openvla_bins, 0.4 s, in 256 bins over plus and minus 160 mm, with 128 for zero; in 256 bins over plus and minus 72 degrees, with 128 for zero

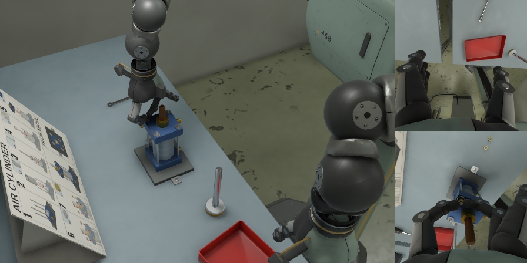R -131 -35 1195, -3 69 72, 54 -59 60, 5, tips 0 -12 129, 23 102 129, 0 11 132, -23 99 132. L 170 217 710, -3 69 72, -47 -65 60, 126, tips 0 76 145, 23 -74 147, 0 -74 147, -23 -74 147. Base. Camera 996, 4 -69 -72

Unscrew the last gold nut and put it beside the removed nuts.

128 128 128 128 126 126 0 128 128 126 128 124 131 128 126 126 128 125 131 128 128 128 128 128 128 255 128 128 128 128 128 128 128 128 128 128 128 128 128 128 128
